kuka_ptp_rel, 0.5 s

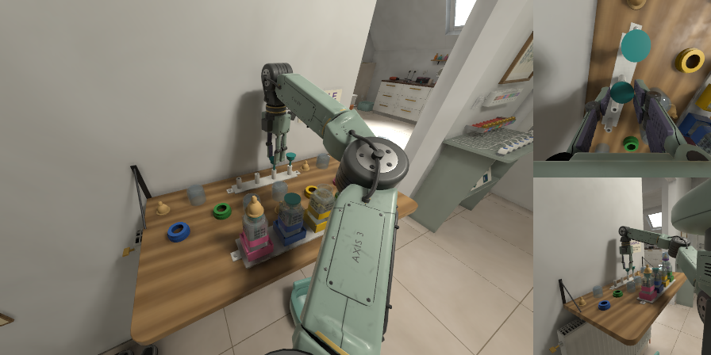R joints 18 115 -83 62 -70 107 81, 796 164 108, 0 0 -100, -55 -84 0, 38. Torso joints 618. Base. Camera 240 26 406, 79 24 -57, 29 -96 0

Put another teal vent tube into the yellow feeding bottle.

PTP_REL {A1 -0.76, A2 0.94, A3 0.14, A4 -1.84, A5 0.23, A6 1.12, A7 -0.72}
GRIP(33.1)
